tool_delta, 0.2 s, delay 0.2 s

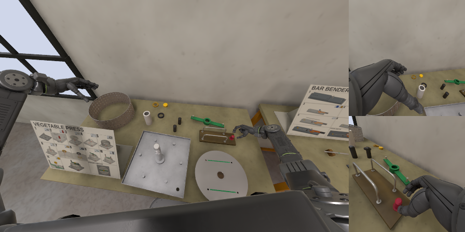R 416 687 386, -45 89 -10, -22 0 98, 32, tips 12 18 105, 20 62 106, 5 62 105, -8 34 56, -18 33 50. L -373 344 407, 68 73 1, 2 0 -100, 81, tips 13 10 103, 18 -89 104, 3 -89 105, -11 -90 102, -24 -88 86. Base. Head -6 52. Camera 758, 0 78 62, 100 0 0

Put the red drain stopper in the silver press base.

R500501528500500500488t500506500i500494500m500494500r499500500l500500501 L500500500 B500500500
